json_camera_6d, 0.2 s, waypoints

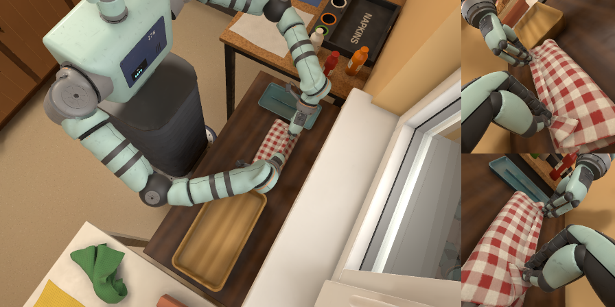R 141 44 957, 1 33 94, 69 -69 23, 0, tips 13 25 104, 18 36 103, 4 37 105. L 210 -65 998, 0 35 94, 36 -87 33, 0, tips 10 -29 103, 17 -32 102, 6 -37 105. Base. Camera 984, -1 -34 -94
{"right": {"position": [0.141, 0.044, 0.957], "rotation": [-0.727, -0.646, 0.232, 0.686, -0.690, 0.231], "gripper": 0.000, "thumb": [0.013, 0.025, 0.104], "index": [0.018, 0.036, 0.103], "middle": [0.004, 0.037, 0.105]}, "left": {"position": [0.210, -0.065, 0.998], "rotation": [-0.935, -0.334, 0.121, 0.356, -0.875, 0.329], "gripper": 0.000, "thumb": [0.010, -0.029, 0.103], "index": [0.017, -0.032, 0.102], "middle": [0.006, -0.037, 0.105]}, "base": [0.000, 0.000, 0.000]}

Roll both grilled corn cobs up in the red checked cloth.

{"right": {"position": [0.154, 0.053, 0.961], "rotation": [-0.703, -0.668, 0.245, 0.711, -0.669, 0.218], "gripper": 0.000, "thumb": [0.015, 0.043, 0.097], "index": [0.016, 0.026, 0.098], "middle": [0.004, 0.032, 0.101]}, "left": {"position": [0.220, -0.056, 1.002], "rotation": [-0.937, -0.327, 0.125, 0.351, -0.877, 0.329], "gripper": 0.000, "thumb": [0.014, -0.043, 0.098], "index": [0.016, -0.025, 0.098], "middle": [0.005, -0.032, 0.102]}, "base": [0.001, -0.001, 0.001]}
